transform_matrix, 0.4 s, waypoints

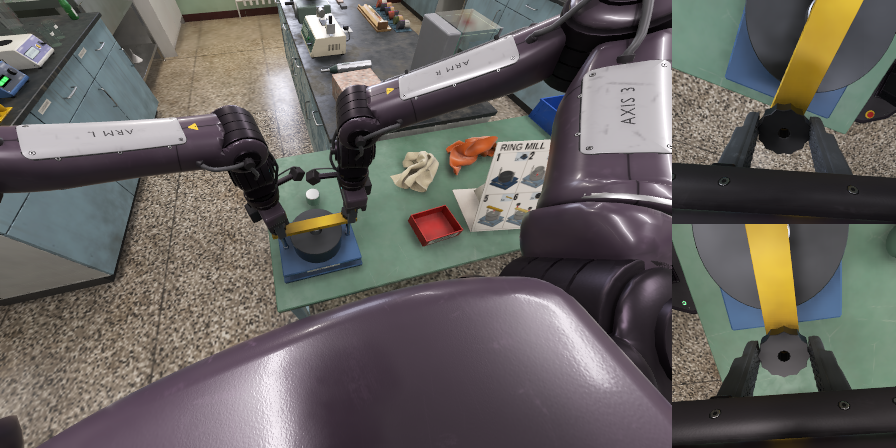R 429 -179 192, 0 0 -100, 99 -15 0, 45. L 450 15 189, 0 0 -100, -98 -20 0, 45. Base. Head -20 59. Camera 120 -25 696, 48 -18 -86, -35 -94 0
right matrix: 0.155 0.988 -0.002 0.429 0.988 -0.155 -0.003 -0.179 -0.003 -0.001 -1.000 0.192; gripper: 0.045
left matrix: 0.201 -0.980 0.002 0.450 -0.980 -0.201 0.000 0.015 0.001 -0.002 -1.000 0.189; gripper: 0.045
base: 0.000 0.000 0.000
head: -0.357 1.027

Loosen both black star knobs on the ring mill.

right matrix: -0.660 0.751 0.000 0.429 0.751 0.660 -0.003 -0.179 -0.002 -0.002 -1.000 0.192; gripper: 0.058
left matrix: 0.880 -0.475 0.000 0.450 -0.475 -0.880 -0.002 0.015 0.001 0.001 -1.000 0.188; gripper: 0.058
